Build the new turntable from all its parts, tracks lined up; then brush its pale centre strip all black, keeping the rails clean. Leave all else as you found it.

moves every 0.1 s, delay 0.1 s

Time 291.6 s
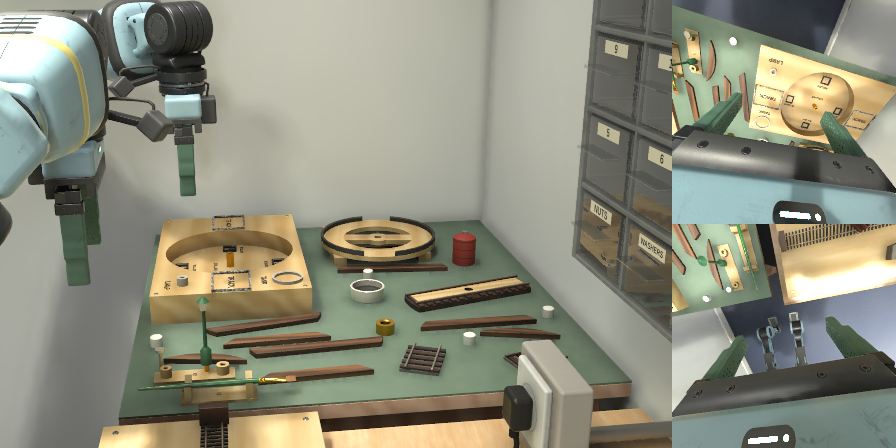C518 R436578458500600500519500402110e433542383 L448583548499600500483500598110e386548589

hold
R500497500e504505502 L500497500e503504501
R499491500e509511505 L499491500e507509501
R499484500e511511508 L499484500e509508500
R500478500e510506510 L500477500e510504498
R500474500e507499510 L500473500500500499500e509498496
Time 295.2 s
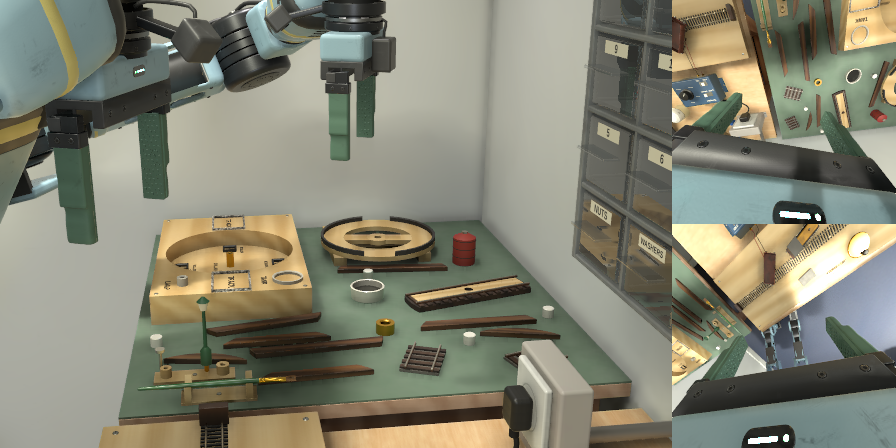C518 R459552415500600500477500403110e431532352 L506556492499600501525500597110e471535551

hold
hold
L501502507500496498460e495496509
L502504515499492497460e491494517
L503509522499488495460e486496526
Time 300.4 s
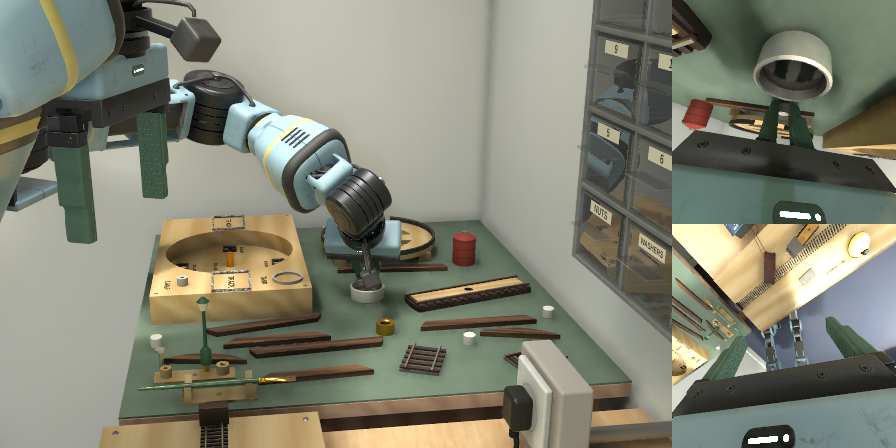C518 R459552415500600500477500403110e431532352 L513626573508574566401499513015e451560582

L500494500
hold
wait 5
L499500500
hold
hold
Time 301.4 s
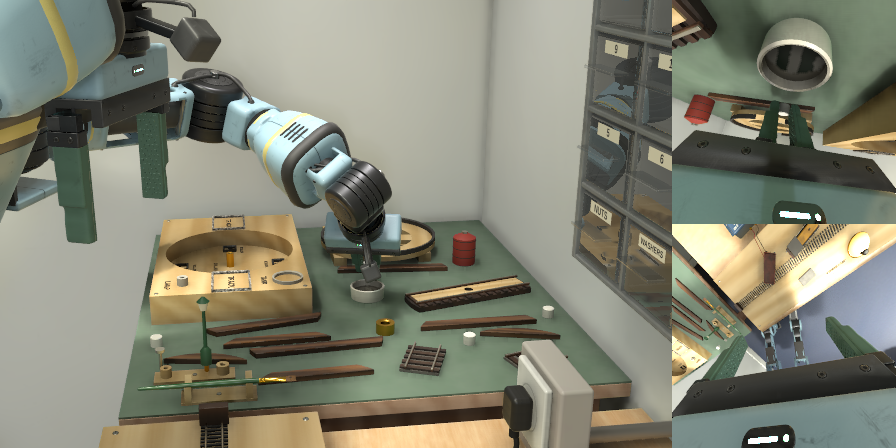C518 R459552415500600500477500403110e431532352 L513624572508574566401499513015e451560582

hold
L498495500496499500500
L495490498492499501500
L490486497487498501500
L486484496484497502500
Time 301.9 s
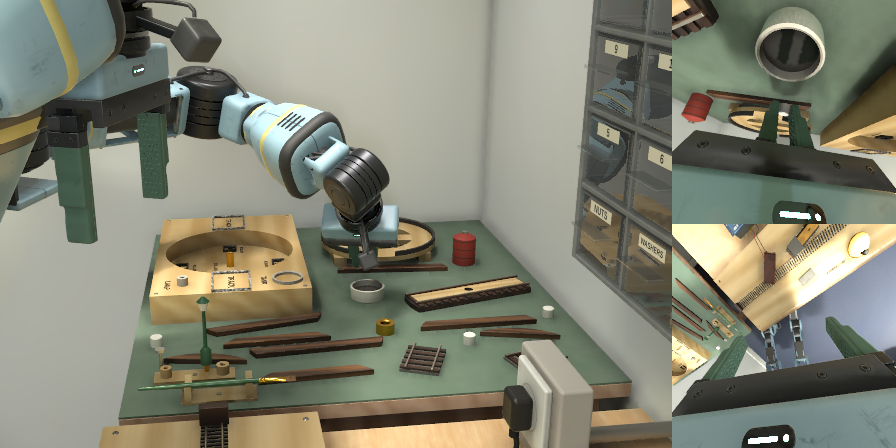C518 R459552415500600500477500403110e431532352 L511621572506580560401499512015e449559584

L483485495482497502500
L481488494482497502500
L479490495482497502500
L477492494482497502500
L475494494482497501500
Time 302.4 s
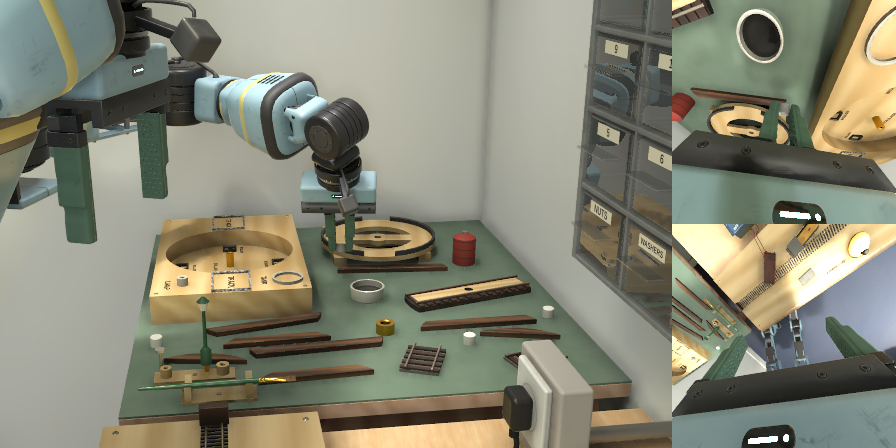C518 R459552415500600500477500403110e431532352 L501614569501595531400499506015e437556593

L474496494481497501500
L473497494481497501500
L473497493482497500500
L473497493482497500500
Re500499500 L472496493481497500500e463505509
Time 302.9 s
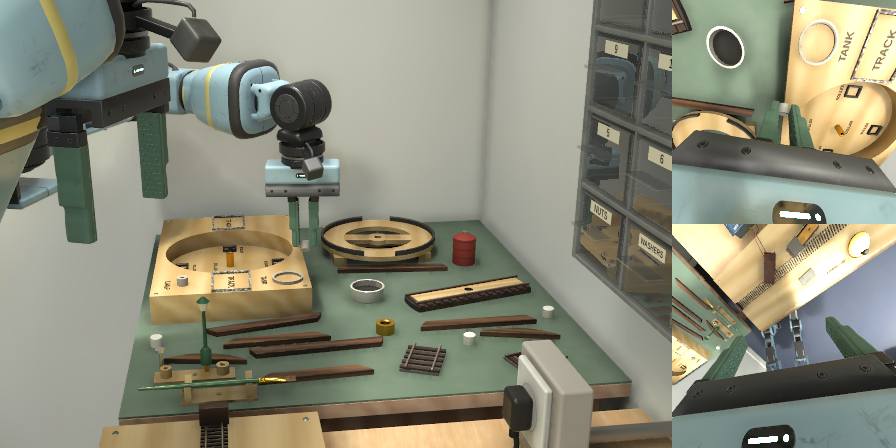C518 R459552415500600500477500403110e431532352 L486612565500600497400500500015e419556600

L473496494482497500500
L473497494482497500500
L473498494482497500500
L475498494481497499500
L477501494481497499500
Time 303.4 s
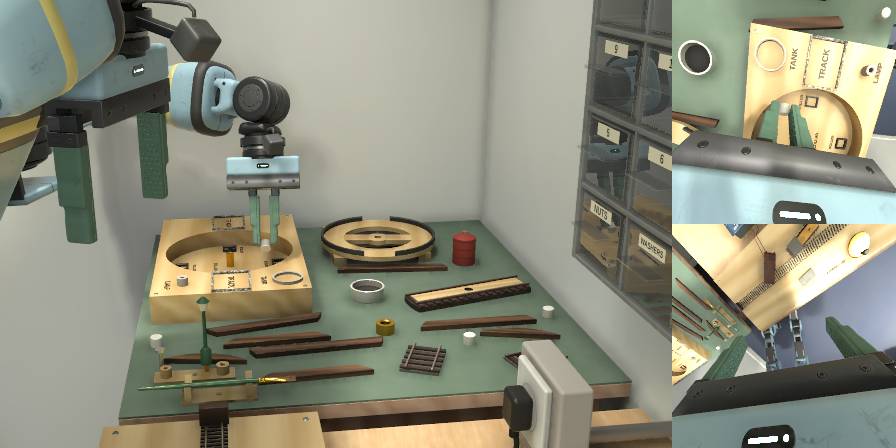C518 R459552415500600500477500403110e431532352 L472610561502593464400500494015e398559603

L478504494482497499500e468511497
L481508494482497498500e471513496
L483512495483498498500e473511496
L488513497486498499500e484510496
L492511498490498499500
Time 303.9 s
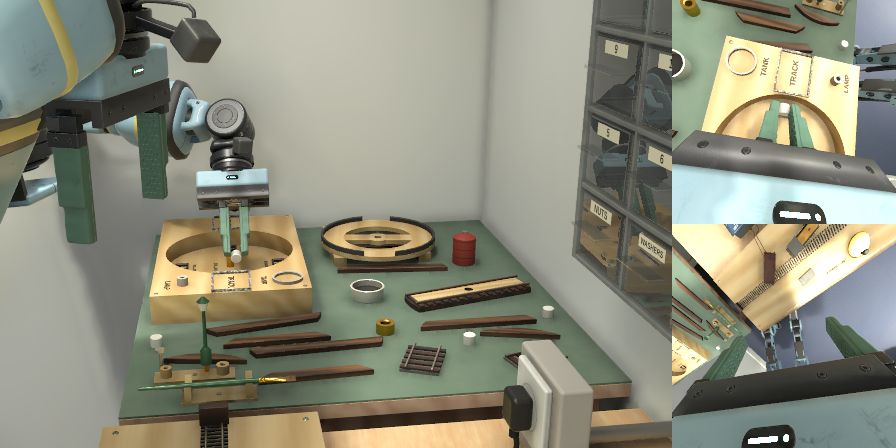C518 R459552415500600500477500403110e431533352 L461614558508576436401501489015e381564602

L496508499494499499500
L498506500497500500500
L500502500
L499502499499500500500
hold
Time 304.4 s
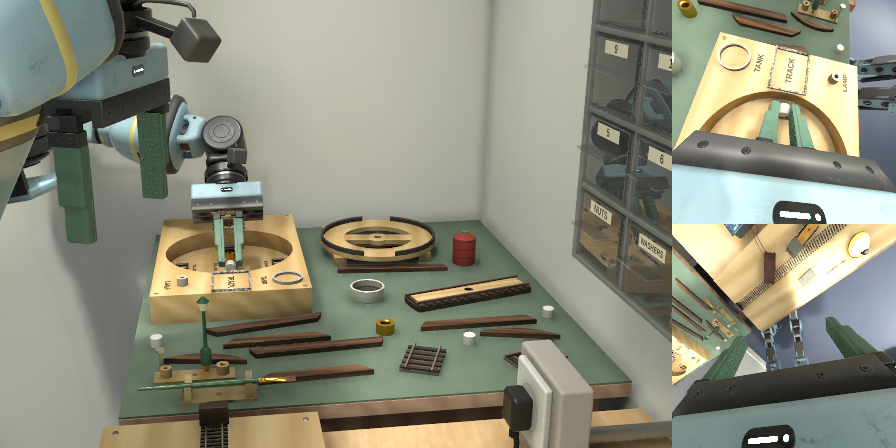C518 R459552415500600500477500403110e431532352 L460617558510570429401501487015e378567601

L500500500
hold
hold
L501505499500500501500
L501510499
L501510499501499501500
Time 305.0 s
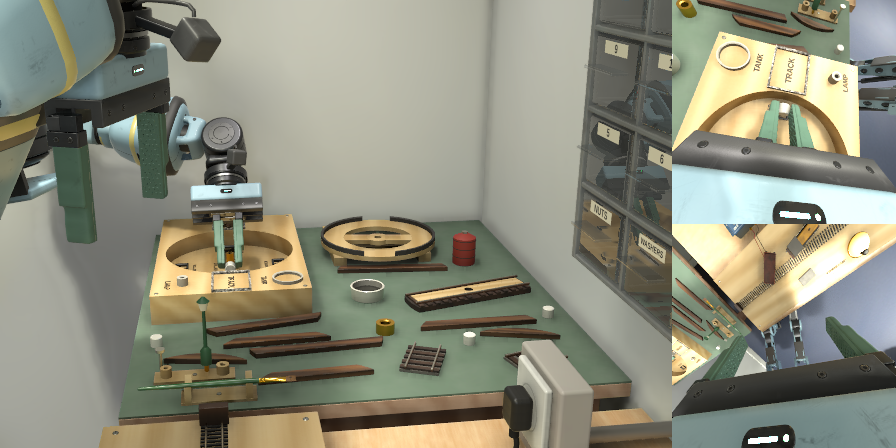C518 R459552415500600500477500403110e431532352 L460619557509570429401500487015e379567601

L500507500
L500504500
L500503500500500500510
L500502500500500500507
hold
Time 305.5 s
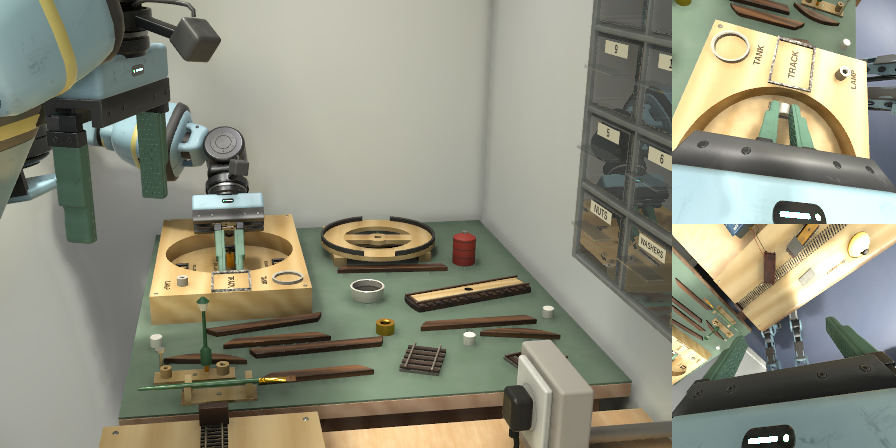C518 R459552415500600500477500403110e431532352 L460622557509570429401499486015e380566601

hold
hold
hold
hold
hold
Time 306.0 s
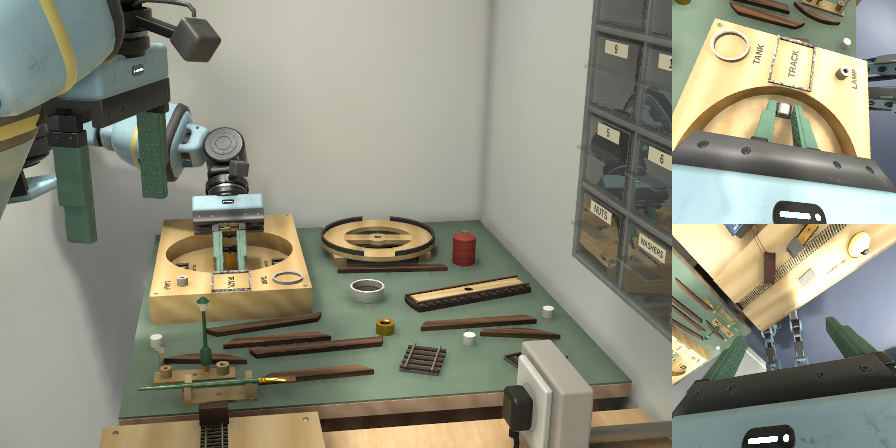C518 R459552415500600500477500403110e431532352 L460622557509570430401499486022e380566601

hold
L500494500
L501488499501501500500
L507483498504503500500
L515481497509506501500e524495504
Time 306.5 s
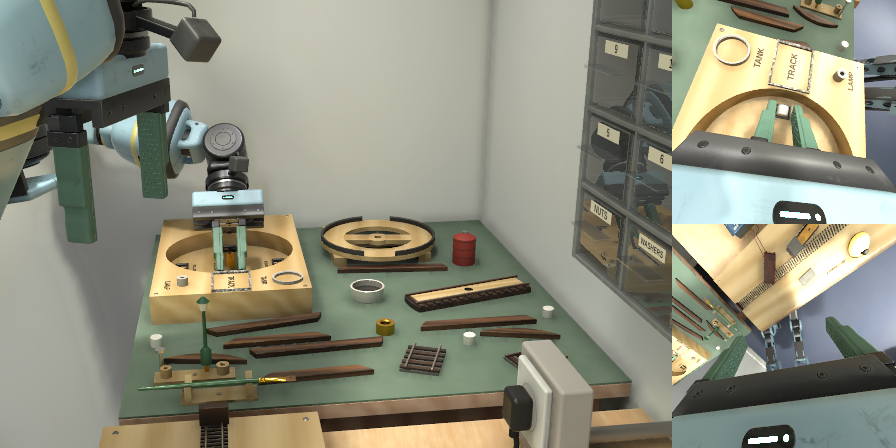C518 R459552415500600500477500403110e431532352 L460618557509571430401499487022e381565601

L523482495513509501500
L529484494515510501500
L533489493515510500500
L536495492515511499500
L538500492516511499500
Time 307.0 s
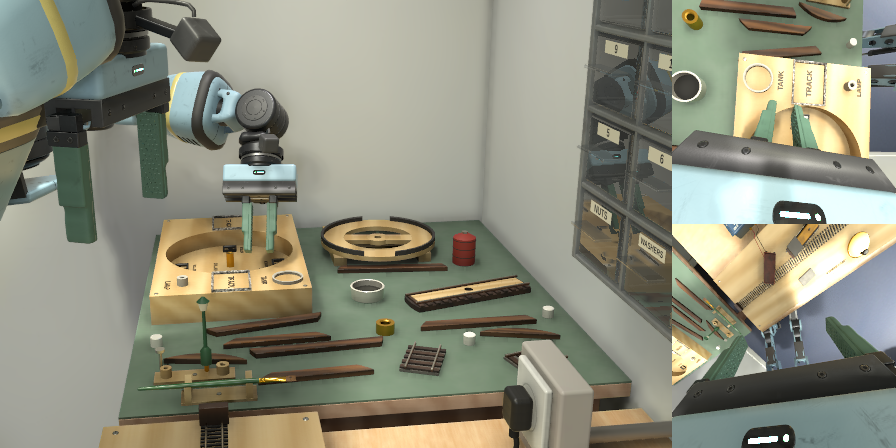C518 R459552415500600500477500403110e431532352 L473611555498585447400499502022e399560603

L541504492516510498500
L541506492515510497500
L541505492515511497500
L542505492516511496500
L543505492515510495500e545493477
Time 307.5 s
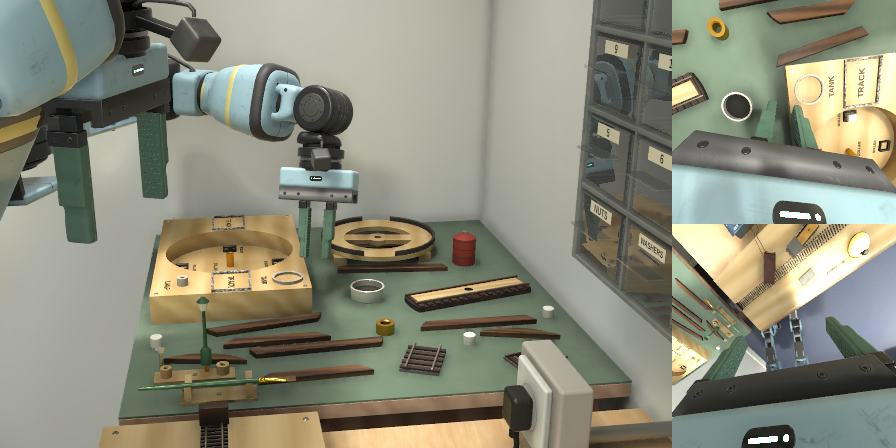C518 R459552415500600500477500403110e431532352 L497613550493597478403499525022e434555594

L542505492515510494500e540492475
L543504492515511494500e538491473
L543505492514511493500
L544504492514511492500
L543504492514510492500
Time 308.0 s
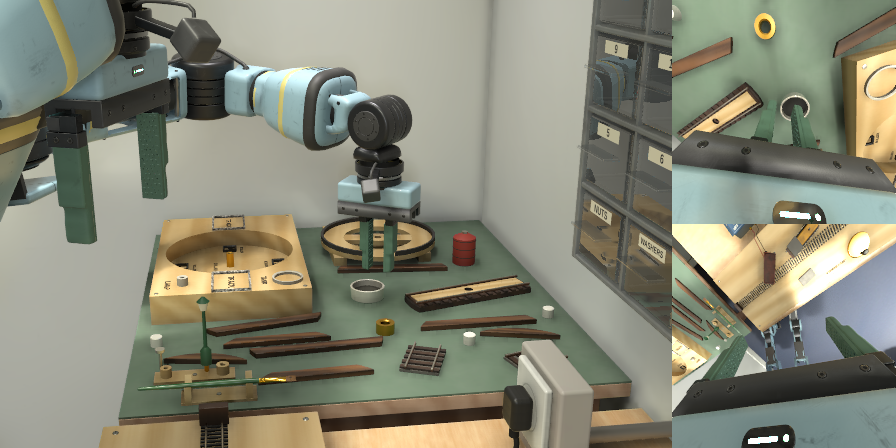C518 R459552415500600500477500403110e431532352 L518615547501600503409499542022e451552582

L544504492514510492500
L544504491513511491500
L544504491513511490500e523501468
L544503491513511490500e521501467
L545503491512511490500e518503467
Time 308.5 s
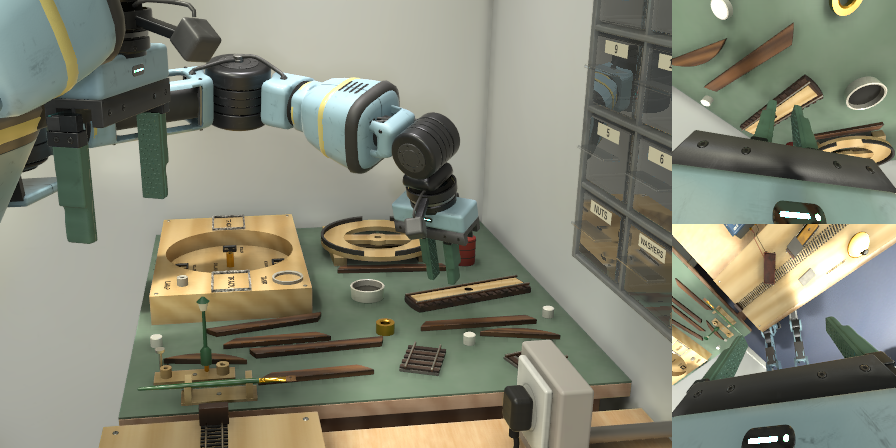C518 R459552415500600500477500403110e431532352 L545618542521594529421499561022e468552561

L545504491511510489500e515506468
L545504491511510488500e516510466
L543505491510510489500e512511467
L538506491509509490500
L527505494506507492500
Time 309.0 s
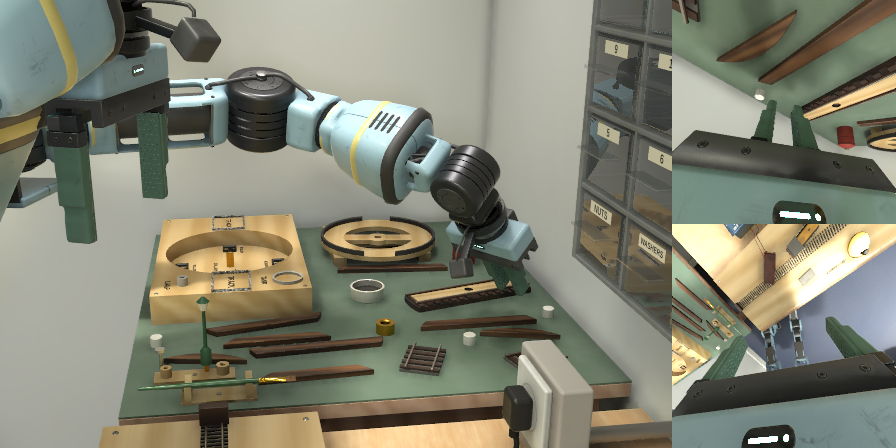C518 R459552415500600500477500403110e431532352 L566619537542582540432499573022e475556546

L517504496503505495500
L510503500502502497500
L506502500
L503501500
L501501500500501499500
